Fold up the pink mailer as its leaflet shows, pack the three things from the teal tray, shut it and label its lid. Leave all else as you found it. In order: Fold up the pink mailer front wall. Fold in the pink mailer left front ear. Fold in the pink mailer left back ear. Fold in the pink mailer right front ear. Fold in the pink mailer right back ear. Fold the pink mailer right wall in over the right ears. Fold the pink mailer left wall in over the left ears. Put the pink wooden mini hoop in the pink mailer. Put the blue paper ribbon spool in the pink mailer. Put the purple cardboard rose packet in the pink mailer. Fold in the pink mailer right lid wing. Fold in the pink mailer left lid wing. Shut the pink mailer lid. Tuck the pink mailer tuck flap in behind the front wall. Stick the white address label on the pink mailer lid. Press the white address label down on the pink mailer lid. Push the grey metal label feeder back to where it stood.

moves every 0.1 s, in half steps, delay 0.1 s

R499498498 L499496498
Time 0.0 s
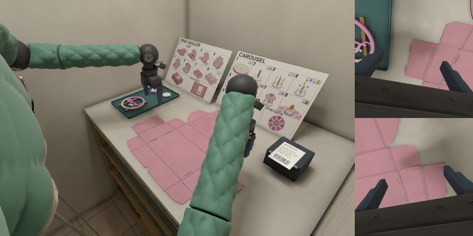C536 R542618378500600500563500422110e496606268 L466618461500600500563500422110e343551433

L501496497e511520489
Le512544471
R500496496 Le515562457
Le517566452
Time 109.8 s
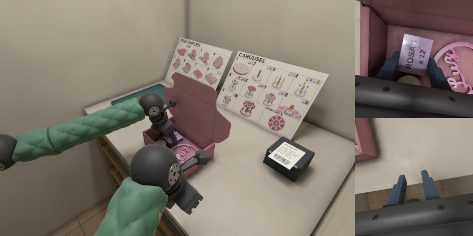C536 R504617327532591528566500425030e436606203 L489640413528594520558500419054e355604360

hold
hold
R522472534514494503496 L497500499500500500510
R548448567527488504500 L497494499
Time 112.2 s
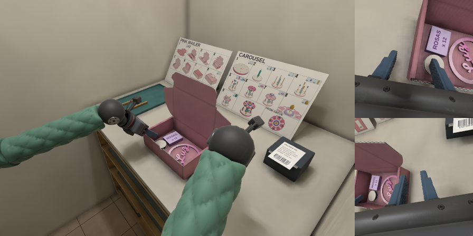C536 R536605362522569569580527446026e456602223 L467631414548576543566500425064e322608350

hold
hold
R498498501
R496496501 L502498499
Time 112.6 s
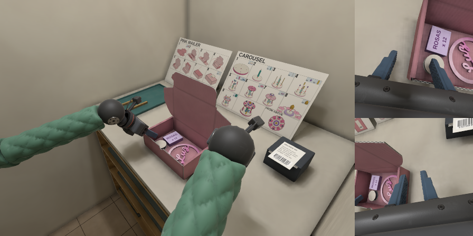C536 R536605362522569569580527446026e456602223 L467631414548577543566500425064e322608350

hold
L499496498
hold
hold
L497498499500500500460
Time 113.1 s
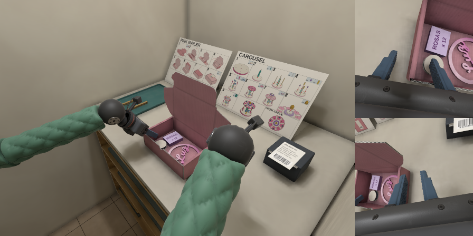C536 R536605362522569569580527446026e456602224 L467631414548577543566500425064e323608350

L497498499500500500460
L499498498500500500460
L499496498500500500460
hold
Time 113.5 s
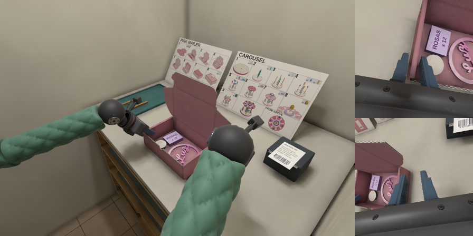C536 R536605362522569569580527446026e456602224 L467631414548577543566500425009e323608350

hold
R514498514
R543502539
R558506565
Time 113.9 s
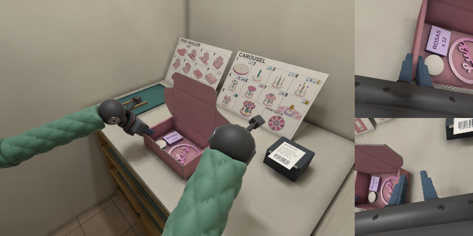C536 R540605366522569569580527447026e459601227 L467631414548577543566500425009e323608350

R555510579
R519510564 L498498501
R469502536500500500500
R429498505
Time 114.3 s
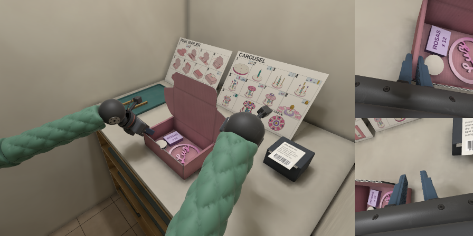C536 R545608379522569569580527446026e463598239 L467631415548577543567500425009e323608350

R413496487499502498500
R412498490497504497500e443524497
R416498506494506496500
R428498529493510492500
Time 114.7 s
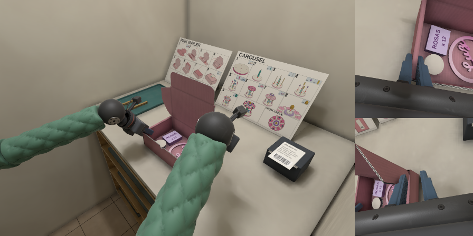C536 R528607377526570566579524444026e451603237 L467631414547577543567500426009e323608350

R442498549489514489500
R463496562484518487500
R483494569483520485500
R499496563484518487500
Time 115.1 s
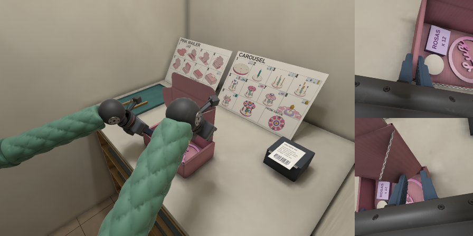C536 R520607390540573555573511433026e444604251 L467631415548577543567500426009e323608350

R513498549487514490500
R516498530493510492500
R511498511
hold
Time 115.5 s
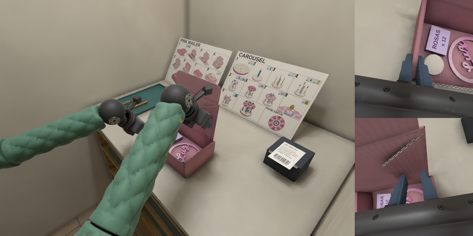C536 R522608397547574547568503427026e444601261 L467631415548577543567500426009e323608349

hold
hold
hold
hold
hold
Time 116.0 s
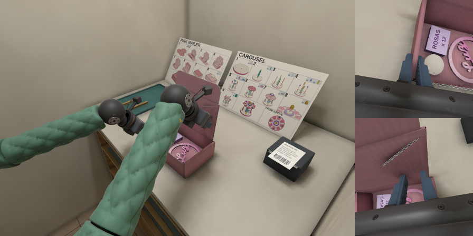C536 R522608397547574547568503427026e444601261 L467631415548577543567500426009e323608350

hold
hold
R481492484503496503500
R448486461509490507500
R423490438511488511500
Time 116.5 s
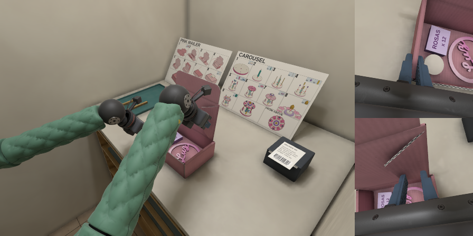C536 R518607394544574551570506429026e442603256 L467631415548577543567500426009e323608350

R421504426506490510500
R443526422498498505500
R474550420490508497500
R506562433486514493500
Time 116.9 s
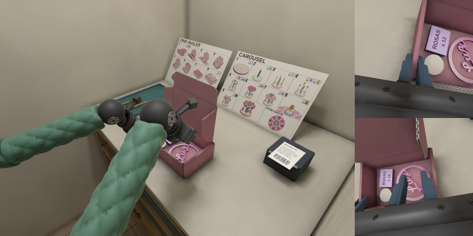C536 R506611378541576551571508430026e432608241 L467631414548577543566500425009e323608350

R522568452488514492500
R529558480491510493500
R528548500
R526538516
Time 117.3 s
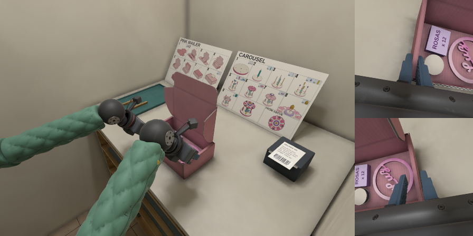C536 R510623373548577543566501425026e430609238 L467631415548577542566500425009e323608350

R523536519
R519526514
R509512505
R502500499
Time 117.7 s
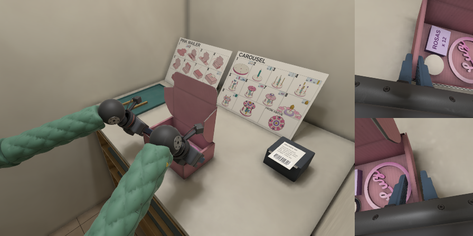C536 R515631376548577543566500425026e433608241 L467631415548577542566500425009e323608350

hold
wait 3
L500496496
R499496496
hold
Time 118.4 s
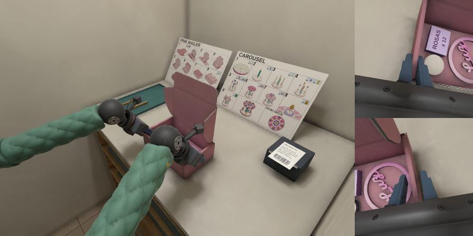C536 R515631376548577543566500425026e433608241 L467631414548577542566500425009e323608350

hold
hold
R499498498500500500474 L499496498500500500517
hold
hold
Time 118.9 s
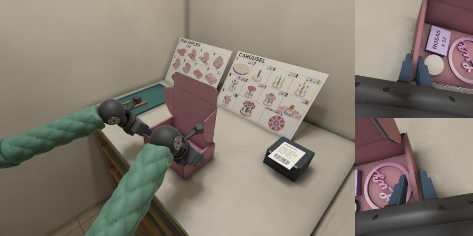C536 R515631376548577542566500425016e433608241 L467631414548577542566500425009e323608350

hold
hold
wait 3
L488478487
L469446471
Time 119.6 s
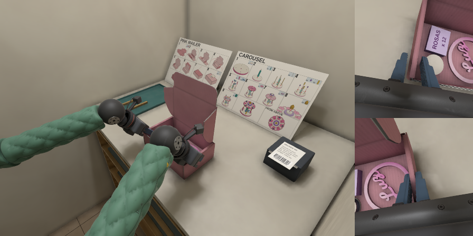C536 R515631376548577543566500425009e433608241 L467631414548577542566500425026e322608350

L462428485499504496500
L468430528491510488500
L483438569487516484500
L492446587486520482500
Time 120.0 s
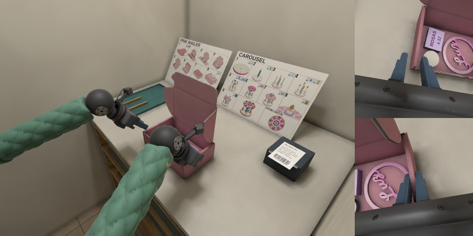C536 R515631376548577542566500425009e433608241 L461617416554576537563493422026e315605357

L500454592486520482500
L513460592485518484500
L530462591488516487500
L543472586492512490500
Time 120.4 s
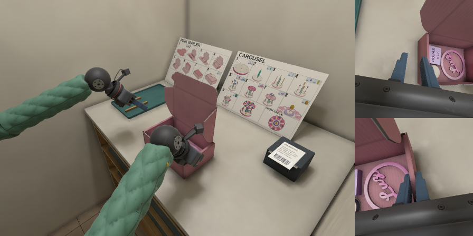C536 R515631376548577543566500425009e433608241 L462609436567571521550478416026e314598377

L556482581493508494500
L569492571497504497500
L569500539499502498500
L558504490
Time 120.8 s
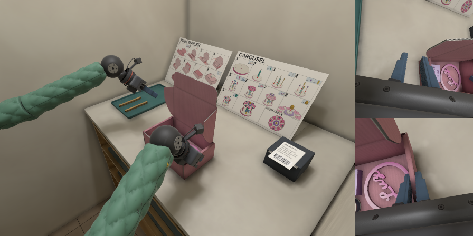C536 R515631376548577543566500425009e433608241 L475606452570570515544473415026e328594388

L532504446
L496500424
L481500411503498501500
L488502406504494505500
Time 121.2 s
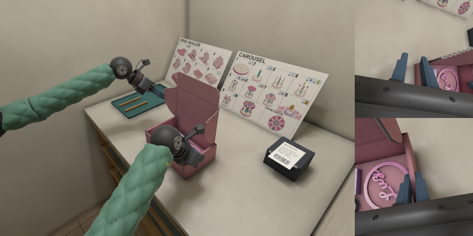C536 R516631375550577540564499423009e431608242 L478607443570569515545474415025e327598381

L513502413507490508500
L539502424511486511500
L559498444516482513500
L571496467519480516500
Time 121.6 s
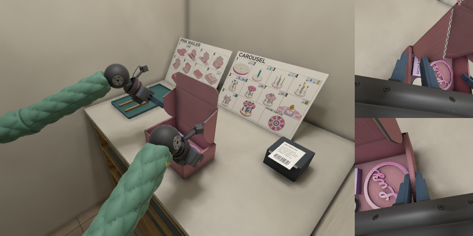C536 R515631376549577542565500424009e432608242 L483607427565572525553481417026e335602371

L568496488517480517500
L558496505513482512500
L536498509509488507500
L515498505
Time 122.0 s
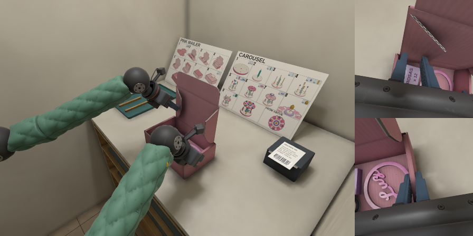C536 R515631376548577542565500424009e432608242 L496607426553574541564496424026e351602367

hold
hold
hold
hold
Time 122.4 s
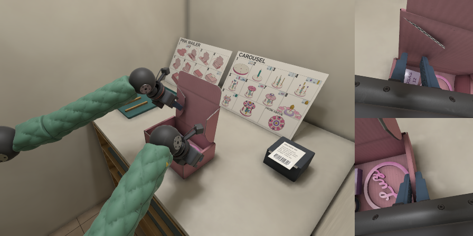C536 R515631376548577542565500424009e432608241 L497607426552574542565497424026e352602367

hold
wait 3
L486494480497504497500
L458488450493510492500
L444474434487516488500
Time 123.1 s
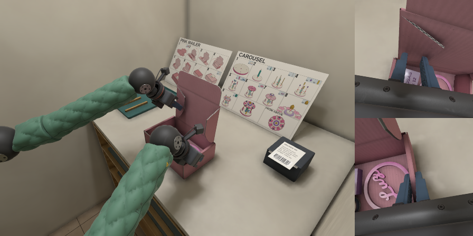C536 R515631376548577542566500424009e432608241 L495607424554574540564495423026e347603366

L452458433483520485500
L468446446483522483500
L481442458481522484500
L492452469484518487500
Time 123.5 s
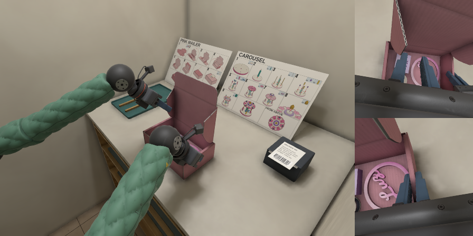C536 R515631376548577542566500425009e432608241 L485599411566571523551480416026e336604366

L498472484493510492500
hold
hold
hold
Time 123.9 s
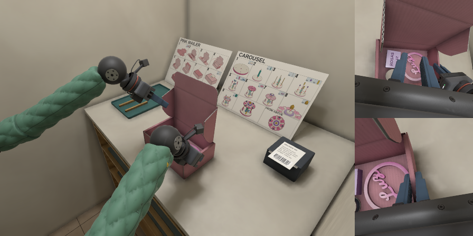C536 R515631376548577543566500425009e432608241 L485594409571569515544473415026e334604367

hold
L512466504509492505500
L525434509517484510500
L532416511520480513500
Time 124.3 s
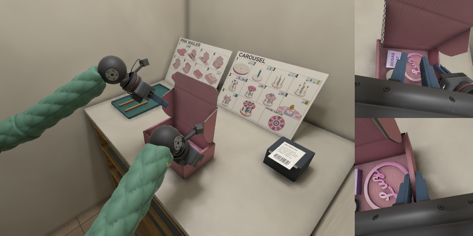C536 R515631376548577542566500425009e432608241 L487590410569570520548477415026e341603368

L530418512520478513500
L531416513522478511500
L533420517520480512500
L544432530514486509500
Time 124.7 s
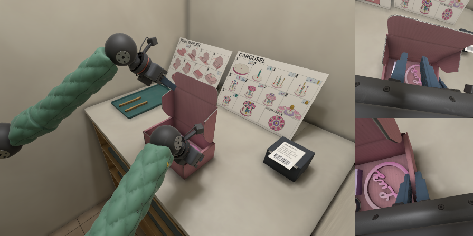C536 R515631376548577543566500425009e432608241 L493573413558571540562494422026e358599372

L556448544509492505500
L562480553
L559506550
L535528529
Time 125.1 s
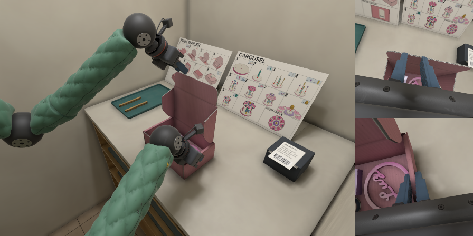C536 R515631376548577543566500425009e432608241 L505566423553571547566500425026e372593378

L503538501
L461534466
L431520439
L423526432
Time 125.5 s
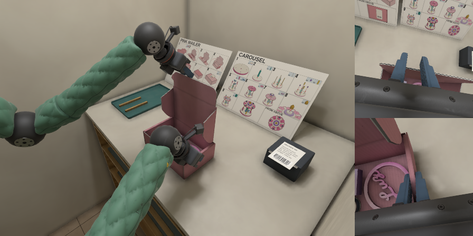C536 R515631376548577543566500425009e432608241 L503572421553571547566500425026e365597374

L430532438
L438538443501500497500
L442546446504500494500e419524465
L457552461514500486500
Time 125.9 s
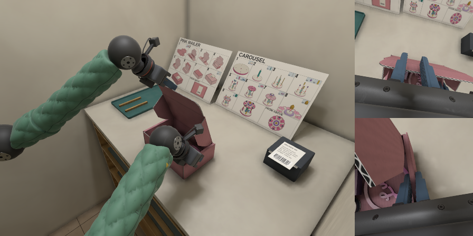C536 R515631376548577543566500425009e432608241 L489579409554569547566500425026e349603365

L471558475522500478500
L492564490524500473500
L511558506522500474500
L532546526516502481500
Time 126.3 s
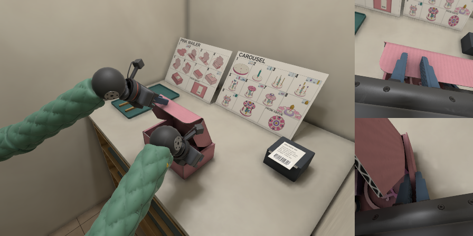C536 R515631376548577543566500425009e433608241 L485590405564552557566500425026e333607357

L545532538511502489500
L549520543505500496500
L545514536e545492525
L525506520
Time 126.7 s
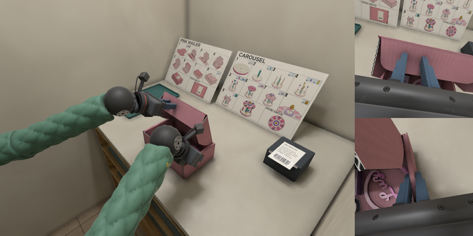C536 R515631376548577543566500425009e433608241 L494596413568544560566501425026e338606360

hold
L499500498
L499498498
hold
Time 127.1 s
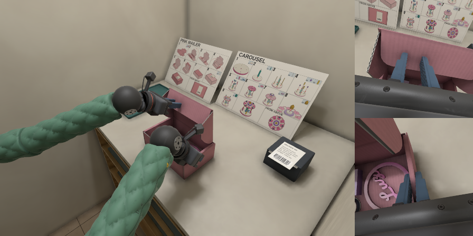C536 R515631376548577543566500425009e432608241 L496596415567544560566501425026e339606361

L497496497498500501500
L483476483491500510500
L469452471482500520500
L478438477479500523500
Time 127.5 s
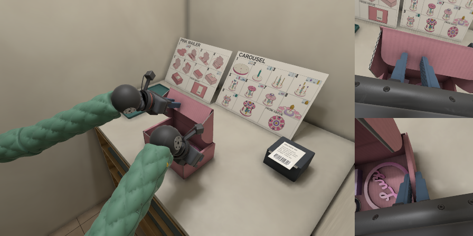C536 R515631376548577543566500425009e432608241 L493593413565549558566500425026e340605362

L501436491478500526500
L538442502479500523500
L568454507482500520500
L575490509487500516500e605468527
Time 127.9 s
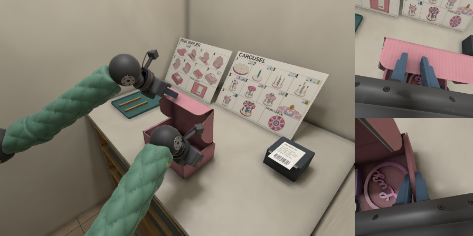C536 R515631376548577543566500425009e432608241 L497582412556567549566500425026e359601368

L568520514490500513500
L565538517491500510500
L560540515491500510500
L532536504
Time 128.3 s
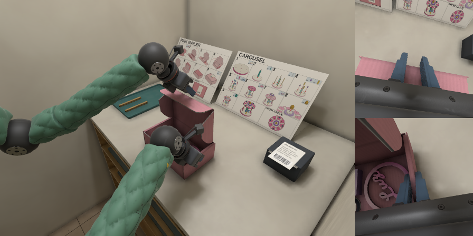C536 R515631376548577543566500425009e432608241 L512587415549576543566500425026e373596371

L507534497500500500500
L493522494
hold
hold
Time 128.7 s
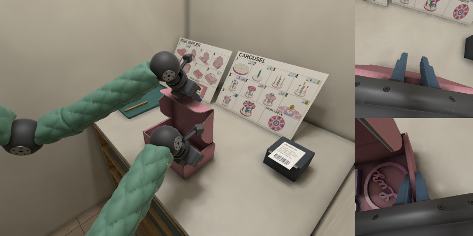C536 R515631376548577543566500425009e432608241 L514593416548577543566501425026e372597369

hold
hold
hold
R499496498500500500517
hold
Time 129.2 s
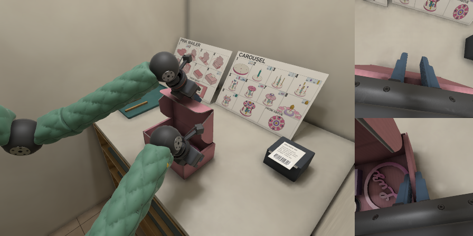C536 R515631376548577543566500425009e432608241 L514593416548577543566500425026e372597369

hold
hold
R499498498
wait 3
R486480486e506500493
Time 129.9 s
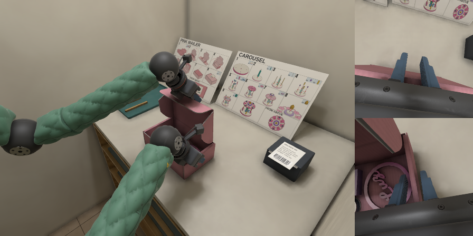C536 R515631376548577543566500425026e432608241 L514593416548577543566500425026e372597369

R464446469502500499500
R443432454509496494500
R433446451519492488500
R422474462522492485500
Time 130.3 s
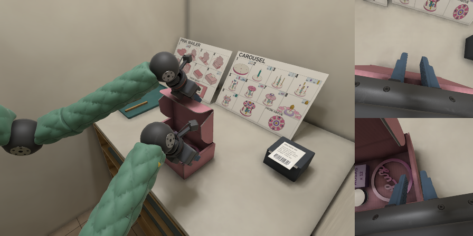C536 R507621370549574547568502426026e426610230 L514593416548577543566500425026e372597369

R410496486519496484500
R404514513513502484500
R402526530505508485500
R415532547500508489500e420500543
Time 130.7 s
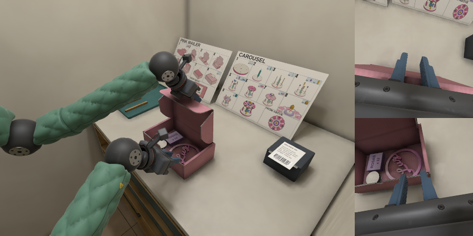C536 R488621368556562556569503428026e407611224 L514593415548577543566501425026e372597369

R435538558e452498553
R466538561501502497500e482498557
R494530554
R508514536 L493500488505500496500
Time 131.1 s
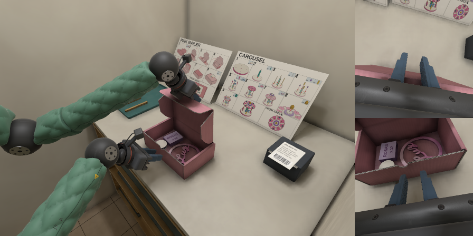C536 R477629380560559553566500425026e400611235 L514593416548577543566500425026e373597369

R505504513 L477504475510500487500
L464510465513498484500
L459514463512498487500
L460522464508500493500
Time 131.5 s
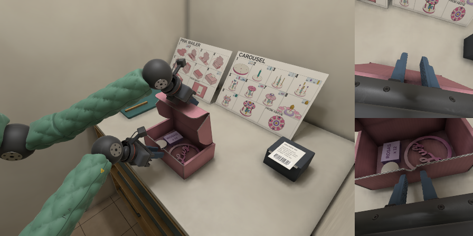C536 R478631384560559553566500425026e400611237 L509595411553570548567500426026e362602364

L463534467500500500500
L468542470494500507500
L468546470490500513500
L473540474485500517500e499502496
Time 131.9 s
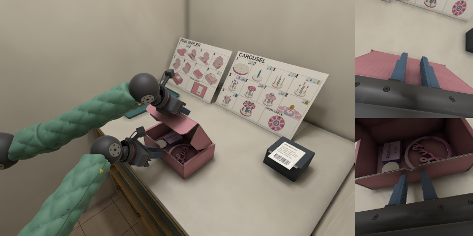C536 R478631384560559554566500425026e401611237 L503601405553570548567500425026e356604360

L481528480479500523500e522494506
L486520486476500527500
L488518487475500529500
L488520487473500530500
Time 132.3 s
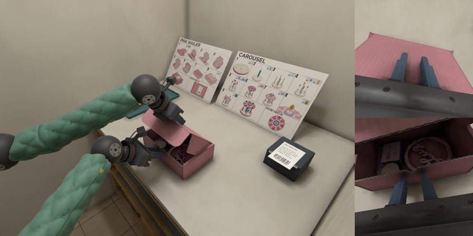C536 R478631384560559553566500425026e401611237 L498608401540585535567500425026e360603360

L488518487473500530500
R488488486 L491514488479500523500
R464472465500498500500 L495506493490500513500
R459450456506492500500
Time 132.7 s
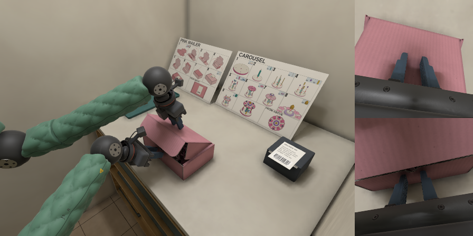C536 R477629382560560554567500425026e398611234 L496613400523595521566500425026e367601361

R483428468515484500500
R508418482522476500500e578504443
R522414491524472501500e607500444
R521432494520478501500e592498457
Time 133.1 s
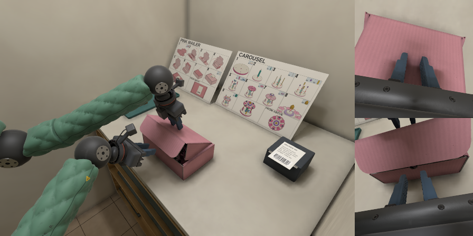C536 R474615376552553567576508435026e409611221 L496612399523595520567500425026e368601361

R510462498511488500500e551498482
hold
R496496500
hold
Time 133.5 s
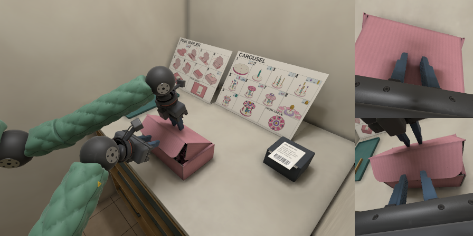C536 R476608376546549574580512442026e415611218 L497612399522595520567500425026e368601361

hold
hold
R502500499
hold
